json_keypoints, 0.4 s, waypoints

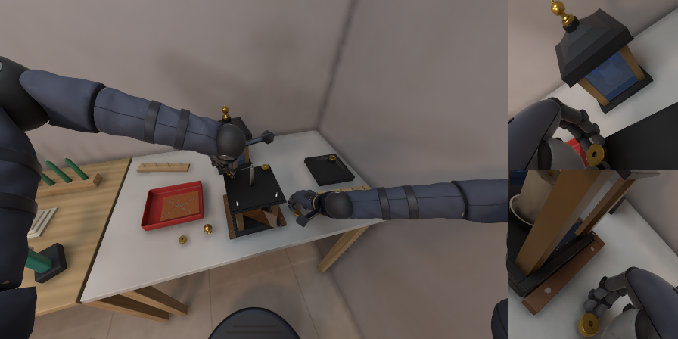R 478 -164 16, 4 -1 -100, 89 46 3, 33, tips 15 23 125, 24 71 125, 6 71 125, -10 40 66, -21 39 59. L 529 77 182, 1 -1 -100, -92 -38 0, 17, tips 17 -31 124, 24 -63 124, 6 -65 125, -10 -40 60, -21 -40 54. Base. Head 0 45. Camera 130 -1 589, 71 0 -70, 0 -100 0
{"right": {"points": [473.1, -162.6, 135.7, 454.7, -175.6, 14.9, 501.7, -151.4, 16.7], "thumb": [15.2, 22.9, 124.5], "index": [24.2, 70.8, 125.2], "middle": [5.9, 70.9, 125.5], "ring": [-9.9, 40.3, 66.2], "little": [-21.3, 39.0, 59.3]}, "left": {"points": [528.6, 78.2, 302.0, 512.1, 70.0, 181.9, 546.7, 84.4, 182.0], "thumb": [16.6, -31.5, 123.9], "index": [24.0, -63.4, 124.3], "middle": [6.2, -64.5, 124.9], "ring": [-9.9, -40.0, 59.8], "little": [-21.3, -39.8, 54.2]}, "base": [0.0, 0.0, 0.000], "head": [0.001, 0.782]}

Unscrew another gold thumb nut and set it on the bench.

{"right": {"points": [473.0, -162.9, 132.8, 453.5, -176.4, 11.9, 502.6, -151.1, 13.8], "thumb": [15.4, 20.3, 124.9], "index": [24.1, 71.5, 125.1], "middle": [5.9, 70.1, 125.4], "ring": [-10.0, 40.3, 66.3], "little": [-21.0, 39.0, 59.3]}, "left": {"points": [530.3, 78.6, 300.8, 527.6, 67.1, 180.8, 534.2, 89.7, 180.8], "thumb": [15.3, -42.1, 120.8], "index": [22.9, -60.9, 123.8], "middle": [6.2, -59.6, 122.8], "ring": [-9.9, -41.1, 57.0], "little": [-21.6, -41.5, 51.2]}}
